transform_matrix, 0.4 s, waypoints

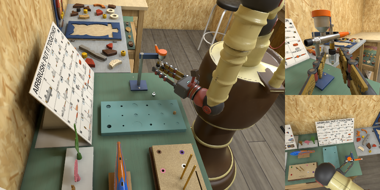R 429 63 120, 63 -78 0, -78 -63 -1, 34. Base. Camera 635 855 713, -13 -72 -68, -99 9 10
matrix: -0.009 -0.780 0.626 0.429 -0.005 -0.626 -0.780 0.063 1.000 -0.010 0.002 0.120; gripper: 0.034
base: 0.000 0.000 0.000

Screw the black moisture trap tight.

matrix: -0.011 -0.996 -0.093 0.440 -0.002 0.093 -0.996 0.065 1.000 -0.011 -0.003 0.119
